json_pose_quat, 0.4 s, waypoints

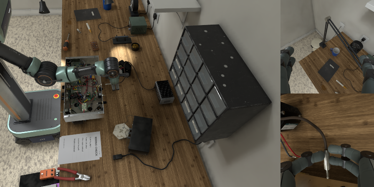R 636 -261 113, 11 25 -96, -2 -97 -26, 6, tips 0 -13 130, 12 9 132, -12 10 131. L 429 604 613, 51 52 -69, 74 -68 3, 126, tips 0 75 145, 12 -74 147, -12 -74 147. Camera 536 -969 1056, 20 54 -82, 97 -21 11
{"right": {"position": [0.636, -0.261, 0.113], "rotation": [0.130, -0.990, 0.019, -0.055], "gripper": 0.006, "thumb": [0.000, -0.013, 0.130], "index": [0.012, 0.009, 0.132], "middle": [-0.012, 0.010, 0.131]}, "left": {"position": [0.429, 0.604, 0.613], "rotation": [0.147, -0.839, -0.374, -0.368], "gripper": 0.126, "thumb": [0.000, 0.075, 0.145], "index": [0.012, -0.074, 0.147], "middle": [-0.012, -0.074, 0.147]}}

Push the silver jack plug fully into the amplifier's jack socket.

{"right": {"position": [0.633, -0.261, 0.113], "rotation": [0.131, -0.991, 0.014, -0.038], "gripper": 0.000, "thumb": [0.000, 0.009, 0.111], "index": [0.012, -0.015, 0.112], "middle": [-0.012, -0.006, 0.121]}, "left": {"position": [0.429, 0.605, 0.612], "rotation": [0.147, -0.838, -0.374, -0.368]}}
